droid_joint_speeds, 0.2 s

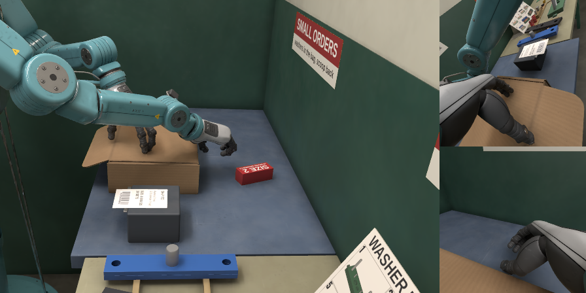R joints 47 6 -47 42 36 -22 47, 641 -49 62, 15 58 -80, 98 -19 4, 30, tips 15 24 124, 21 69 125, 4 69 125. L joints 30 3 -52 93 15 -72 12, 421 -60 99, -2 3 -100, -73 68 4, 92, tips 15 7 124, 21 -100 125, 4 -99 126. Torso joints 378. Base. Camera 372 -1062 561, 24 87 -42, 97 -24 7

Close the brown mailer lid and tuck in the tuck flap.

[-0.01, 0.01, 0.01, 0.03, -0.04, -0.01, 0.03, 0.69, 0.000, 0.000, 0.000, 0.000, 0.000, 0.000, 0.000, 0.000, 0.000, -0.15, 0.12, 0.00, 0.25, -0.11, 0.15, 0.05, 0.02, 0.000, 0.000, 0.000, 0.000, 0.000, 0.000, -0.004, -0.005, -0.004, 0.000, 0.000, 0.000, 0.00]
